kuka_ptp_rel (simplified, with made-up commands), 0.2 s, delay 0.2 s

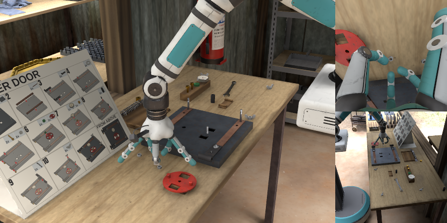R joints -31 50 94 -1 36 96, 548 295 37, 0 -1 -100, 43 -90 1, 30, tips 0 -23 133, 112 -36 129, 14 19 133, -13 18 133, -109 -35 133. Torso joints 788. Base. Camera -25 1143 704, 48 -76 -44, -85 -52 -3

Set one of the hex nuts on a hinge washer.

PTP_REL {A1 0.27, A2 1.88, A3 -0.69, A4 0.85, A5 -1.13, A6 -6.20}
GRIP(25.0)
SET_thumb({thumb_x 0.0, thumb_y 1.4, thumb_z -1.5})
SET_index({index_x -1.6, index_y 0.9, index_z 0.8})
SET_middle({middle_x -1.2, middle_y -1.2, middle_z -1.5})
SET_ring({ring_x 1.2, ring_y -0.7, ring_z -1.5})
